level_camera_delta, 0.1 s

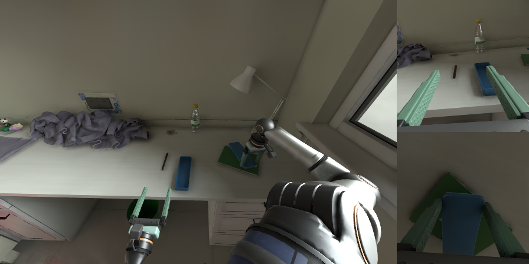R 255 509 449, -1 100 7, -98 0 -22, 70. L -155 469 276, 4 0 100, 100 0 -4, 80. Camera 569, 0 58 82, 100 0 0

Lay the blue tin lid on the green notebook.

R497521497500500500490 L500500500500500500500
